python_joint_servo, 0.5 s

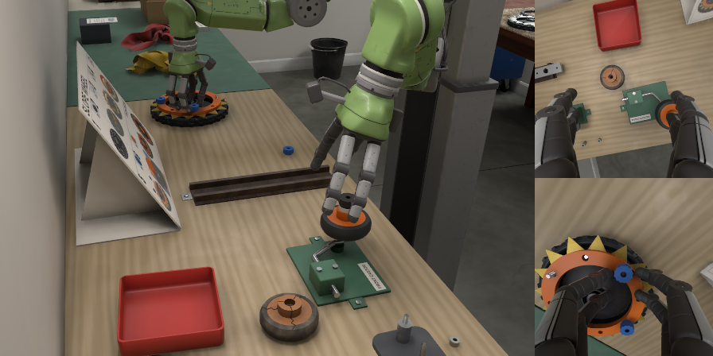R joints 7 -1 25 73 139 119 89, 483 -247 873, -1 0 -100, 73 68 -1, 31, tips 18 -24 147, 18 24 147, -18 23 147, -18 -23 147. L joints 55 12 11 101 138 147 149, 399 527 1030, 32 -1 -95, -26 -96 -8, 126, tips 18 74 147, 18 -74 147, -18 -74 147, -18 74 147. Torso joints 847. Base. Camera 706 1192 1438, -26 -84 -48, -96 29 1
right.servo_j([0.122, -0.013, 0.428, 1.271, 2.431, 2.084, 1.558])
right.gripper.move(0.031)
right.move_thumb(0.018, -0.024, 0.147)
right.move_index(0.018, 0.024, 0.147)
right.move_middle(-0.018, 0.023, 0.147)
right.move_ring(-0.018, -0.023, 0.147)
left.servo_j([0.952, 0.204, 0.198, 1.762, 2.401, 2.562, 2.593])
left.gripper.move(0.126)
left.move_thumb(0.018, 0.074, 0.147)
left.move_index(0.018, -0.074, 0.147)
left.move_middle(-0.018, -0.074, 0.147)
left.move_ring(-0.018, 0.074, 0.147)
torso.move(0.847)
base.move(0.000, 0.000, 0.000)

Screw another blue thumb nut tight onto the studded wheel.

right.servo_j([0.081, -0.061, 0.561, 1.156, 2.460, 2.036, 0.614])
right.move_middle(-0.018, 0.024, 0.147)
right.move_ring(-0.018, -0.024, 0.146)
